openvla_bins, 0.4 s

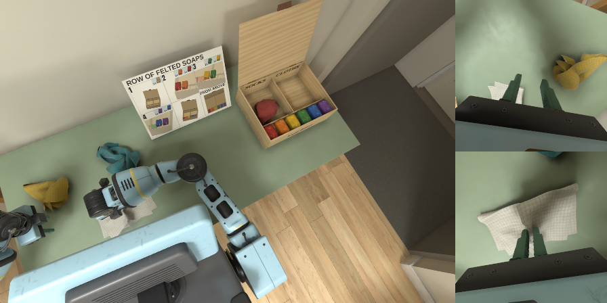R -423 225 925, -10 30 95, 86 -46 23, 10. L -629 256 812, -11 30 95, -50 -84 21, 40. Base. Camera 1868, 10 -30 -95

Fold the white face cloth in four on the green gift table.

125 136 155 128 128 128 18 128 128 128 128 128 128 92 128 128 128
